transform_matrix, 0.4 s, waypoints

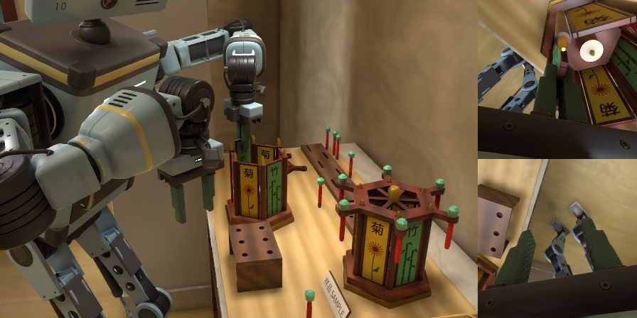R 411 -218 266, 0 0 -100, -48 -88 0, 52. L 347 234 212, -1 -1 -100, 85 -53 0, 5. Base. Camera 743 -874 683, -32 86 -40, 94 34 -3
right matrix: 0.879 -0.478 -0.002 0.411 -0.478 -0.879 -0.004 -0.218 0.001 0.005 -1.000 0.266; gripper: 0.052
left matrix: 0.534 0.845 -0.007 0.347 0.845 -0.534 -0.007 0.234 -0.010 -0.002 -1.000 0.212; gripper: 0.005
base: 0.000 0.000 0.000

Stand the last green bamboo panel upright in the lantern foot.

right matrix: 0.878 -0.478 -0.003 0.411 -0.478 -0.878 -0.005 -0.218 0.000 0.005 -1.000 0.266
left matrix: 0.541 0.841 0.001 0.344 0.841 -0.541 -0.004 0.236 -0.003 0.003 -1.000 0.199; gripper: 0.000
